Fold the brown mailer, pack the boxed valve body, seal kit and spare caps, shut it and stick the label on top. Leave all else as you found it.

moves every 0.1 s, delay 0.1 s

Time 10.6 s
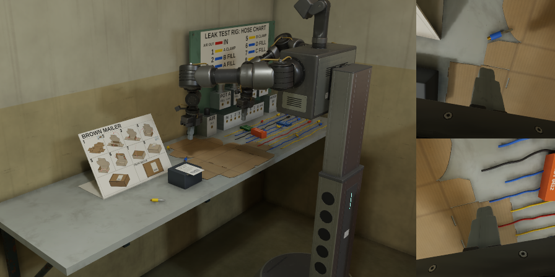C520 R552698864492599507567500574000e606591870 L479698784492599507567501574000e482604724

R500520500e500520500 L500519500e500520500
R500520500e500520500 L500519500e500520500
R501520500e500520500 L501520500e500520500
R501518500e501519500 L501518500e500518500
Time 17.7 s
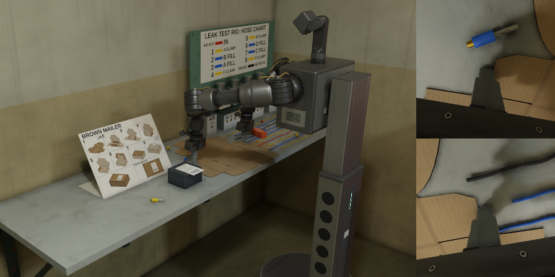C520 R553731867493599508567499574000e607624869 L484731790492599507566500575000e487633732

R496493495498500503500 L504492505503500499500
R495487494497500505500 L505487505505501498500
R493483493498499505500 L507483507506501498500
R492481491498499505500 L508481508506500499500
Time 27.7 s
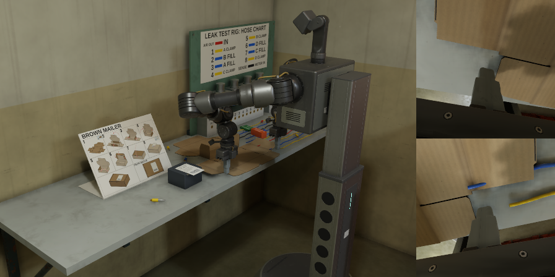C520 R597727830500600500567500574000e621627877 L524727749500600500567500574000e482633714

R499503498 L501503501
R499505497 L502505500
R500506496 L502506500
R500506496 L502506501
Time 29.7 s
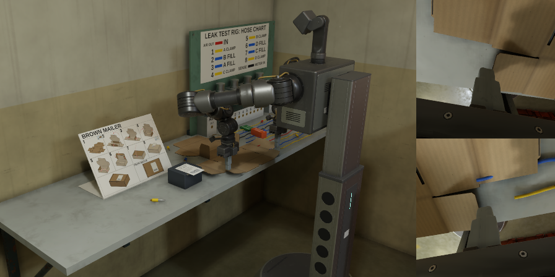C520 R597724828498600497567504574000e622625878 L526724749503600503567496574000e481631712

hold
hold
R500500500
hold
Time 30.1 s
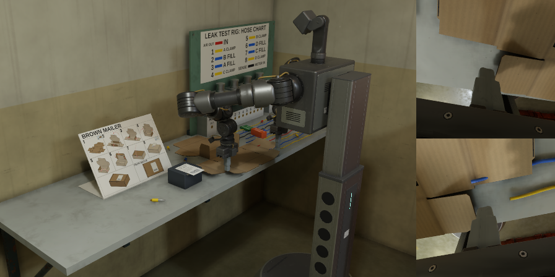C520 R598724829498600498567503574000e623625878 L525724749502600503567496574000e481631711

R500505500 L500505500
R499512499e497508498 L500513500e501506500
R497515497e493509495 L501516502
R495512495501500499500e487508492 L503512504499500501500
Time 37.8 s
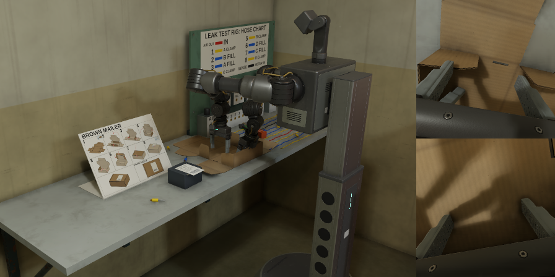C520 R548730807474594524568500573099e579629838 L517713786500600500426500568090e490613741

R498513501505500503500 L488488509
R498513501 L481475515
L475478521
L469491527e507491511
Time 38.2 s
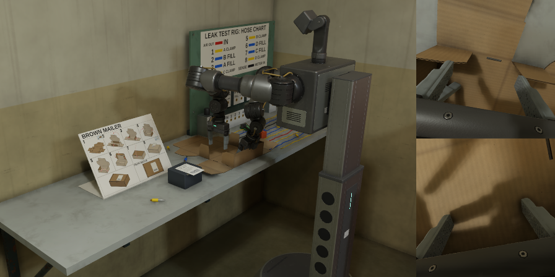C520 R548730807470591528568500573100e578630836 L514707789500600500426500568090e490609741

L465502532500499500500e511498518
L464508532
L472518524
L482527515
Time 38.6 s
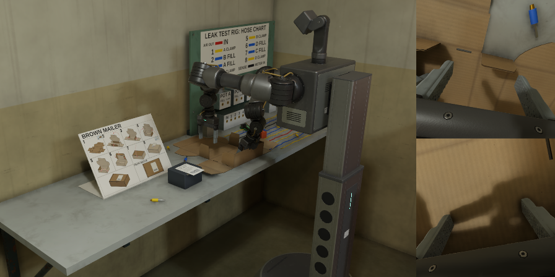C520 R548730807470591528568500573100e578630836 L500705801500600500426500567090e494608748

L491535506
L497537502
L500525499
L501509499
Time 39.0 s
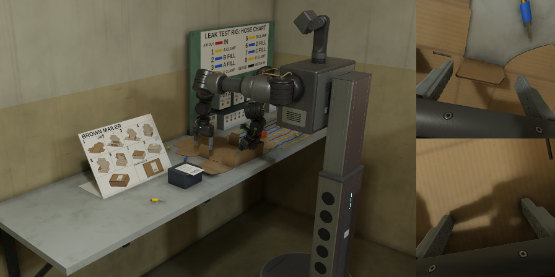C520 R548730807470591528568500573100e578630836 L496718805500600500426500567090e497618753

L505500495
L508497492
L509492490
L509487490
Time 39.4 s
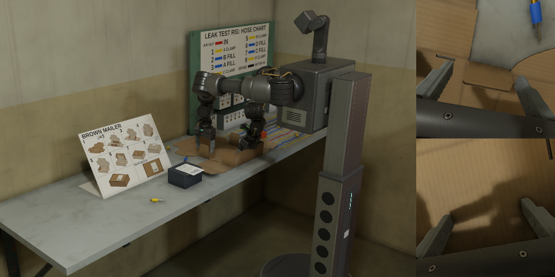C520 R548730807470591528568500573100e578630836 L499719803499600500426499567090e496618751

L513486487
L517487484e493486490
L520489481498501498500
L522492479497501497500
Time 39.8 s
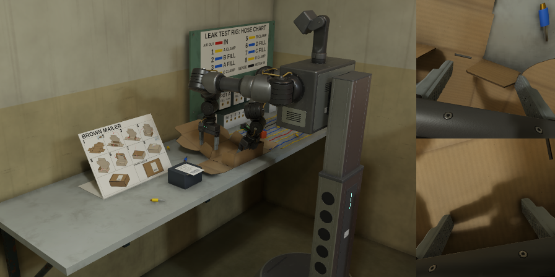C520 R548730807470591528568500573100e578630836 L504713798498600501426498567091e492613746

L523497478496500495500
L523502477494500494500
L522508478
L518513481
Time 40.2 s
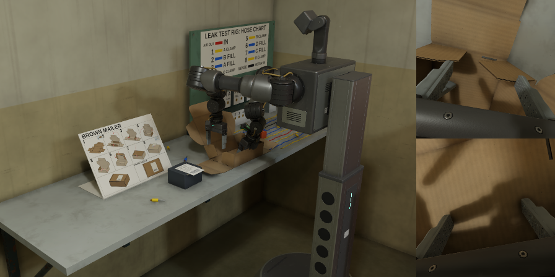C520 R548730807470591528568500573100e578630836 L514709789502600498426503567090e490611742

L509515489499500499500
L501514497500500500500
L496514501501500501500
L494515503501500501500
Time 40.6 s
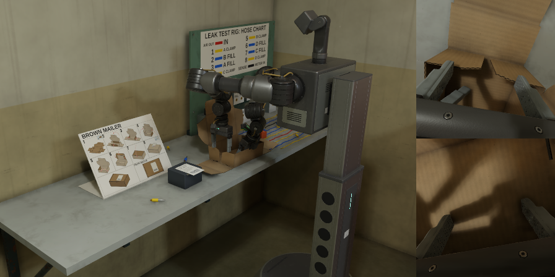C520 R548730807470591528568500573100e578630836 L519711784501600499426501567089e489613741

hold
hold
hold
R497503503497500494490 L495514501497500498473
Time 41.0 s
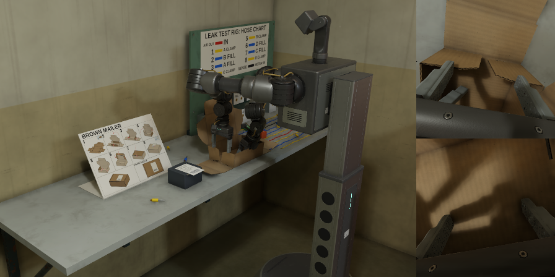C520 R548730807470591528568500573100e578630836 L519711785498600502426497567089e489613740

R496493504492500490460 L494514502
R494481507490499488460 L494514502
R496472506489499488460e508470520 L495513502
R498463508489500488460 L496511501
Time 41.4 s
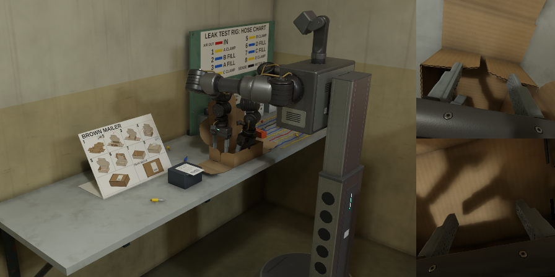C520 R547724808483597516567499574077e580625842 L517712786498600502426498567061e489613740

R501458512490500489460
R505463519491500490460 L497511500
R511472526493500492460
R519486533496500496500 L497512500
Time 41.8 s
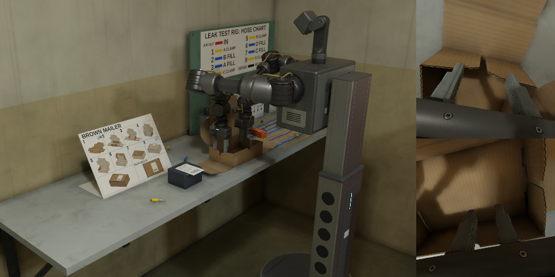C520 R549708814497600503567500574019e586612851 L517712786499600501426499567061e489614741

R525496539498500498500
R528502541 L497513500
R529503542e535495529
R529503542
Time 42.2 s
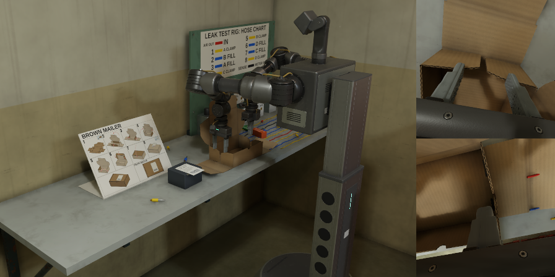C520 R561705830500600500567500574000e599608864 L517712786499600501426498567060e489614741

R527504541
R526508539
R524512536
R523517533
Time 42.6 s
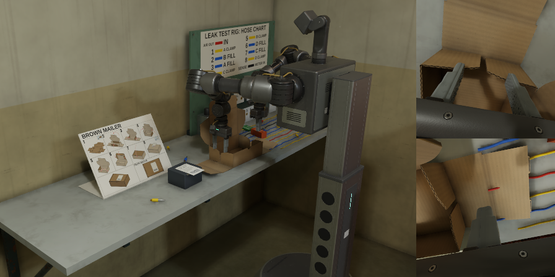C520 R573707847500600500567500574000e615607875 L517712786499600501426498567060e489614741

R520521530
R518525528e522512510
R517529525e518514507
R516531524 Le502505503
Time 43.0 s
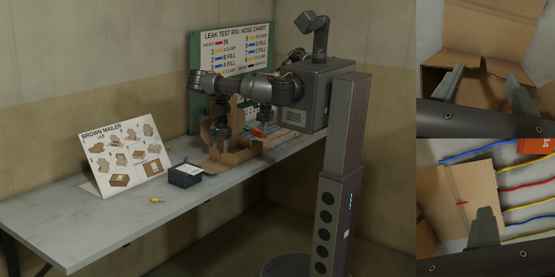C520 R583716859500600500567500574000e627612881 L517712786499600501426498567060e489614741

R514530522
R508519515
hold
hold
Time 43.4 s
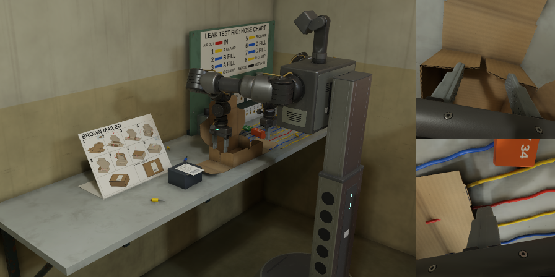C520 R589726866500600500567500574000e633618883 L517712786499600501426498567060e490613741

hold
hold
hold
R497502502
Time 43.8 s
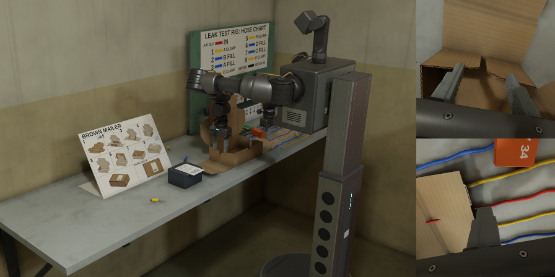C520 R589726866500600500567500574000e633618883 L517712786499600501426498567060e490613741

hold
R497502502
hold
R498502501
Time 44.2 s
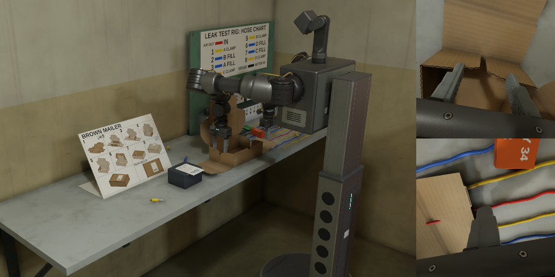C520 R588726867500600500567500574000e633618883 L517712786499600501426498567060e490613741

hold
R498504499
R498510496498501501500
R497512493
R495507493500500500500
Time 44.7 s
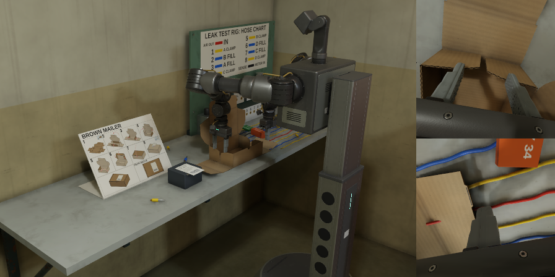C520 R588727865499600499567501574000e633620883 L517712786499600501426498567060e490613741

R491498493
R490490493498500501500
R488485491494500505500
R487484489490500509500
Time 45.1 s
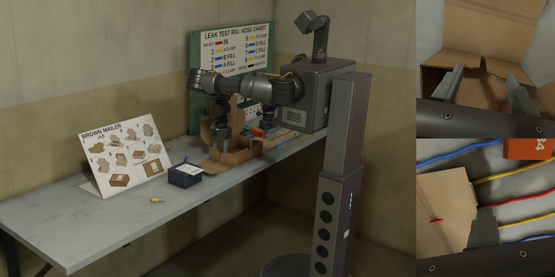C520 R587727863499600499568502573000e632620882 L517712786499600501426498567060e489613741

R485486487487499511500
R484487486486499512500
R481489484488500513500
R477489483492500514500
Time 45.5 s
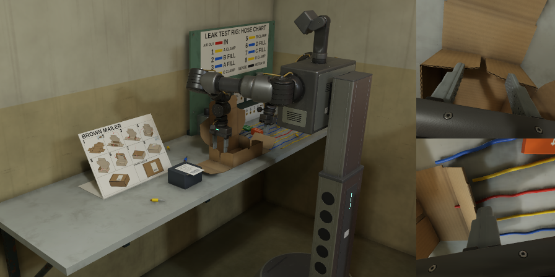C520 R583720858484597483566523572000e643618885 L517712786499600501426498567060e490613741

R474491482496501514500
R474496481501502512500
R479503485503502508500
R489510494503501504500e497508499
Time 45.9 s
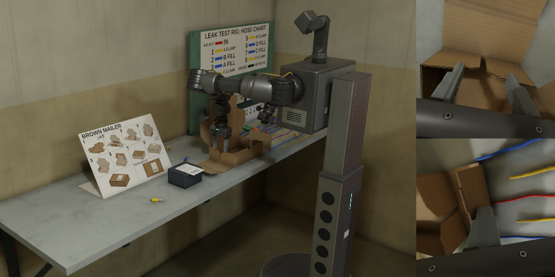C520 R574716851465591478561539569000e647622886 L517712786499600501426498567060e490613741

R498517503502500502500e500508499
R502522507501500502500
R503524507
R503525507501500501500
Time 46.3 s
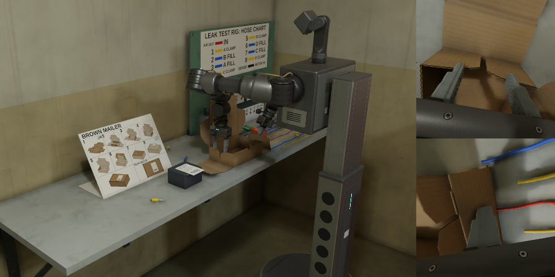C520 R572721850460590482559540570000e647626885 L517712786499600501426499567060e490613741

R501518504502501502500
R497502500503501503500
R492488495504501504500
R488477491505502505500
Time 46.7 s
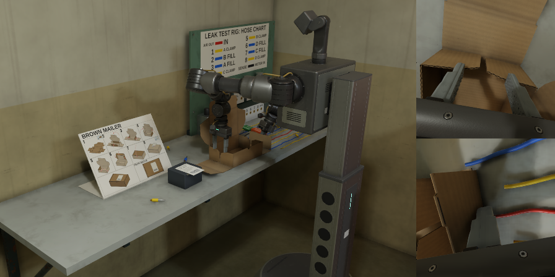C520 R574727852457589485559540571000e650631885 L517712786499600501426499567060e490613741

R485471488506502506525
R482469485507502507500
R478471481506501506540e479487499
R475476477503501504540
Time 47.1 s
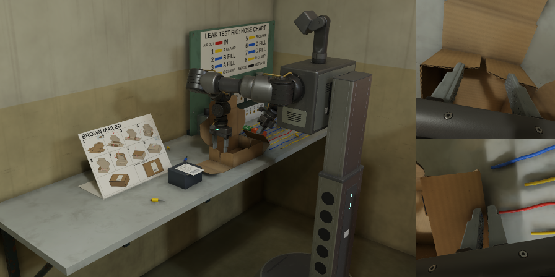C520 R569715847449586495558538573016e649627885 L517712786499600501426499567060e490613741

R474486475501500502533
R474499474
R479506480
R488505490
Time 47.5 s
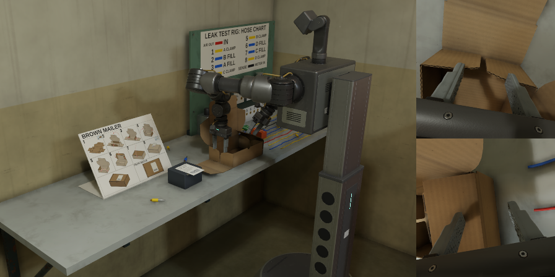C520 R559709837446584499556538573064e635625883 L517712786499600501426499567060e490613741

R495503498
hold
hold
R492506495505501496494
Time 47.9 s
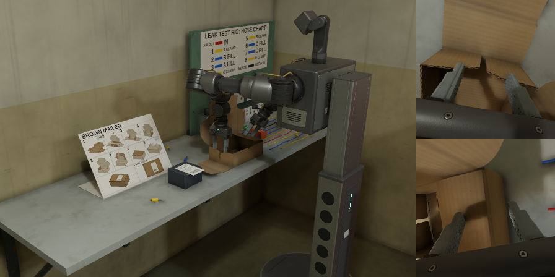C520 R557710834446584498556538573064e631626881 L517713786499600501426499567060e490613741

R486510489509503492490
R487513491511503490500e438488470 L498512500
R493515498513504489490
R498517503513504489500
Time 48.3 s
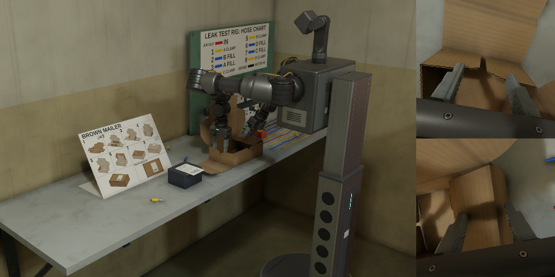C520 R554713830453588509561525575054e614623874 L517712786499600501426499567060e490613741

R500518504511503491487 L498512501
R502518505508502492500
R501517503505502494487
R501516505503501497500
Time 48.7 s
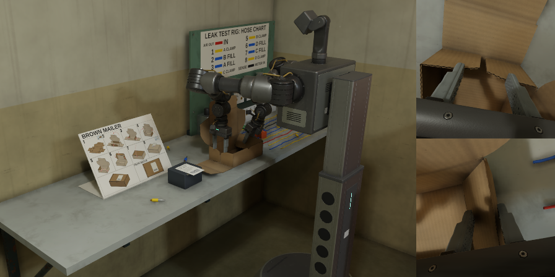C520 R555719832466591526567504574034e598623862 L517712786499600501426499567060e490613741

R501516505501500499490 L498512501499500499506
R502516505499500499494 L498511501
R501515504499500499491 L498509501
R501511504
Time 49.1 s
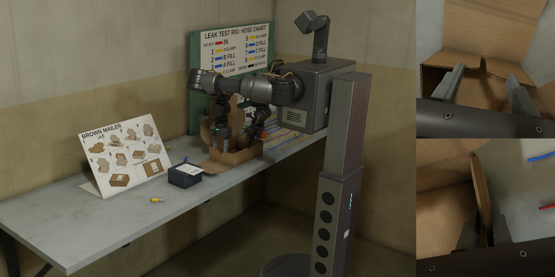C520 R556723833468590529568500573017e597626861 L517712786499600501426499567063e490613741

hold
hold
hold
R499504502500500499497
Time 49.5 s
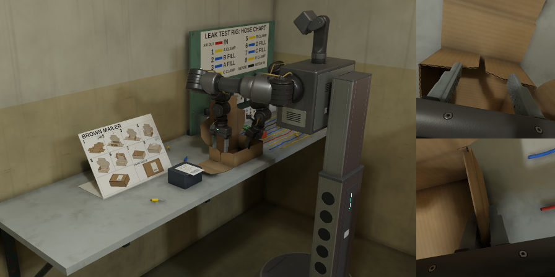C520 R556725834469591529568500573012e597627862 L517712786499600501426499567066e490613741

R499507502
R499509501
R499511501500500499496
R499512501499499500508
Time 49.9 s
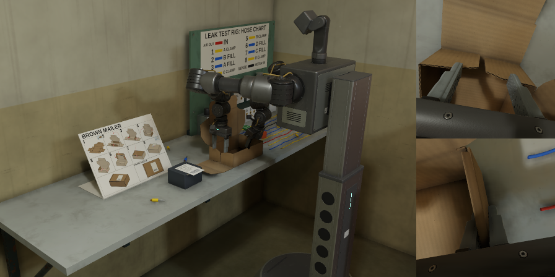C520 R557726834469590529568500573010e598628861 L517712786499600501426499567066e490613741

R498514501
R498515501
R498502502500500500500 L498502502500500500500
hold
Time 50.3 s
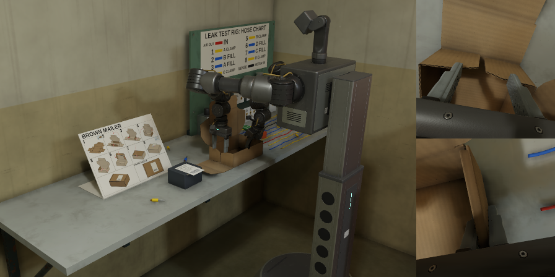C520 R557727834470591528568500573009e598628862 L517712786499600501426499567066e490613742

L498503501
hold
hold
R500508500501500501490 L502509498498500498500
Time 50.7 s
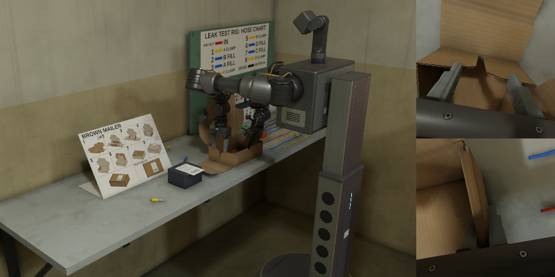C520 R556726834470591528568500574009e598628862 L517712787498600501426498567066e490613741

R501515500502500502500 L504514496
R501515500 L504515496498500498500
R501515500
hold
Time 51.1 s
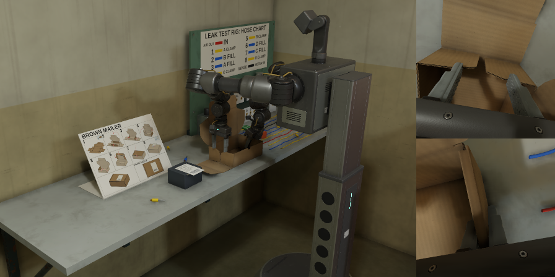C520 R556726834470591528568500573009e598628862 L517712786500600500426500567065e490613741

hold
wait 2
R498502501500500500500 L498501502500500500500
hold
hold
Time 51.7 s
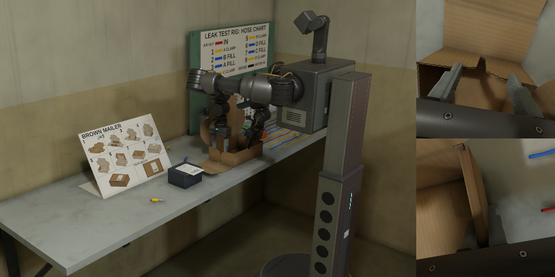C520 R556726834470591528568500573009e598629862 L517712786500600500426501567066e490613741

hold
hold
R501508500 L502510497
R503514499501500501500 L504515495
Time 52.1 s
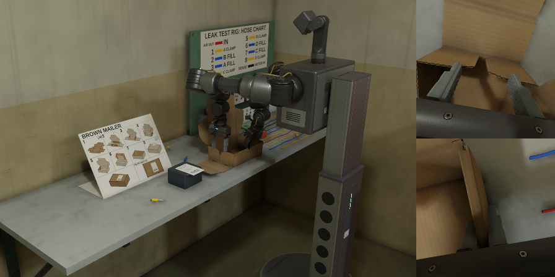C520 R556726835470591528568500574009e599628862 L517712787500600500426500567066e490613741

R503515499 L505516495
hold
hold
R502512500501500501510
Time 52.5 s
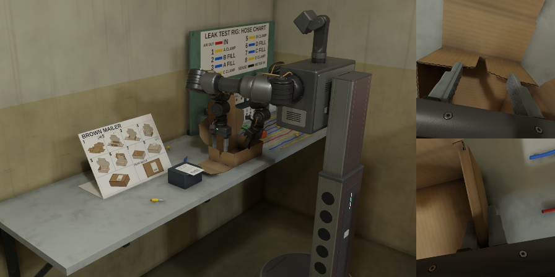C520 R556726834470591528568500574009e599629862 L517712786500600501426499567064e490613741

R502509500 L502515497
R501506501
R500500501 L501515497
R499497502503500503500 L501515498
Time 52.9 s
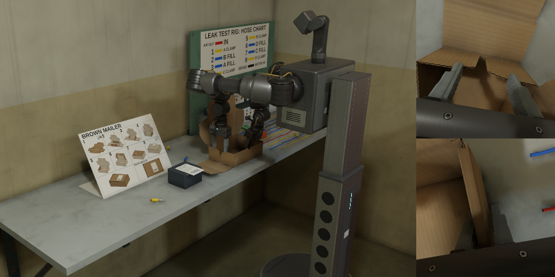C520 R556727834471592526568500574019e599629863 L517712786500600500426500567064e490613741

R498496502 L501515498499500500506
hold
hold
hold
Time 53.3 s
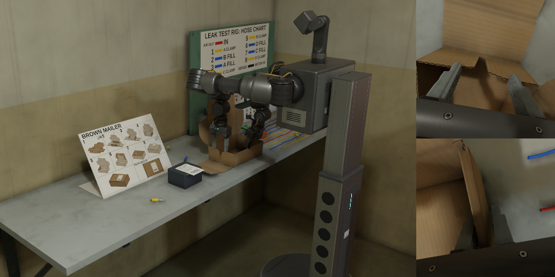C520 R557726834469591528568500574019e599628862 L517712787500600500426500567068e490613742

hold
hold
R499501501500500500491
hold
hold
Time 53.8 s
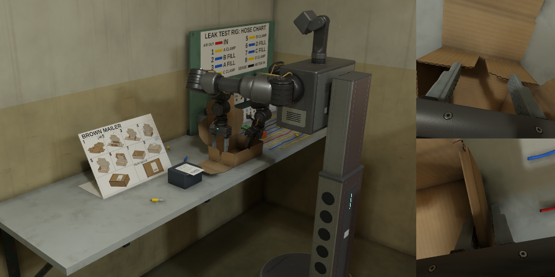C520 R556725834468590529568500574018e599628862 L517712787499600500426499567068e490613742

R499501501500500499500
R500502502
R499504502
R499506502
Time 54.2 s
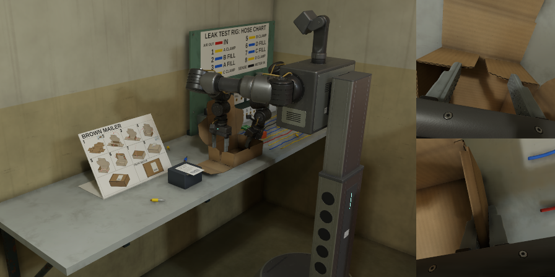C520 R556726834468590529568500574010e598628862 L517712787500600500426499567068e490613742

R499507502
R500508502
R499509502
R499511502
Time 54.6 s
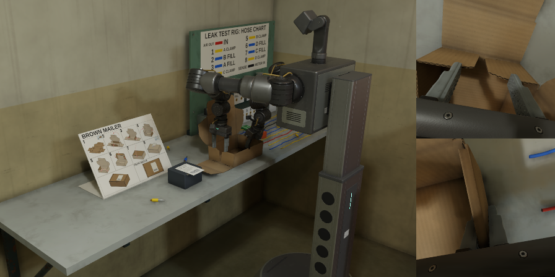C520 R556726834469591528567500574010e599629862 L517712787499600500426499567068e490613742

R499512503
R499513503
R498514503
R498514504
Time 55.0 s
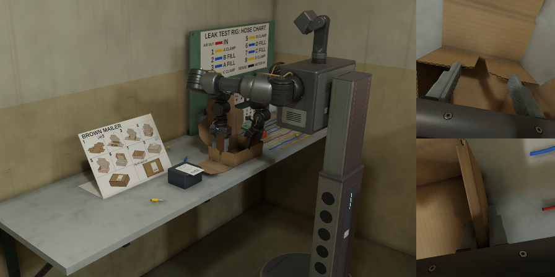C520 R557727834471592526567500574010e599629863 L517712787499600500426499567068e490613742

R498513504
R498513504504500503497
R498512504504500504503
R498512504504500504497
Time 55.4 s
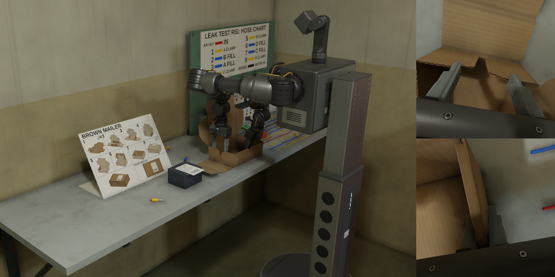C520 R557728834472592526567500574010e599630863 L517712787499600501426499567067e490613742

R497512504504500504495
R497512504504500504497
hold
hold
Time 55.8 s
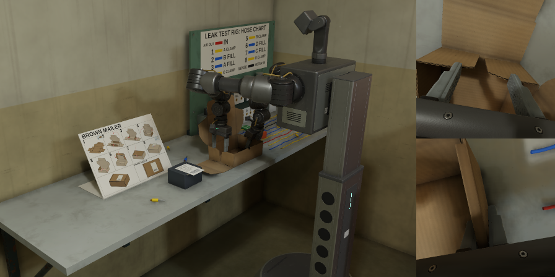C520 R557728834472593525567500574010e599630863 L517712787499600500426499567067e490613742

R497512504504500504508
R497509504
R497507505
R497505505
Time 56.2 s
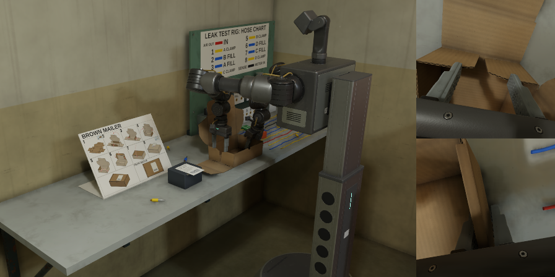C520 R557728834472592525567500574018e599630863 L517712787499600500426499567067e490613742

R497503505 L500516497
R497501504
R497499504 L500516498
R497498503502500502500
